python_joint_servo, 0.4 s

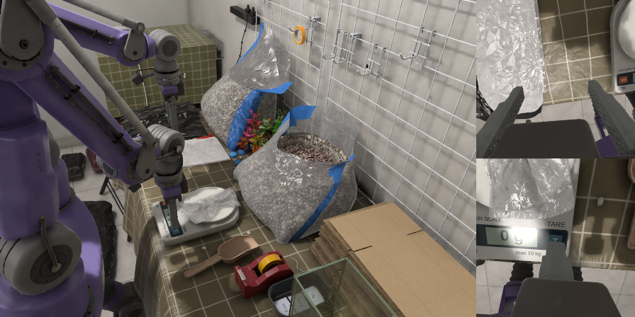R joints -29 3 145 -4 83 34, 221 -33 60, 0 0 -100, -9 -100 0, 0. L joints 9 -8 111 1 82 -18, 317 231 189, 0 1 -100, -16 -99 -1, 80. Torso joints 287. Camera 73 -692 704, 37 74 -56, 89 -45 0
right.servo_j([-0.500, 0.050, 2.524, -0.065, 1.455, 0.596])
right.gripper.move(0.000)
left.servo_j([0.153, -0.147, 1.941, 0.013, 1.438, -0.318])
left.gripper.move(0.080)
torso.move(0.287)

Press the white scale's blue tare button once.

right.servo_j([-0.497, 0.128, 2.610, -0.065, 1.454, 0.592])
left.servo_j([0.154, -0.145, 1.940, 0.013, 1.438, -0.319])
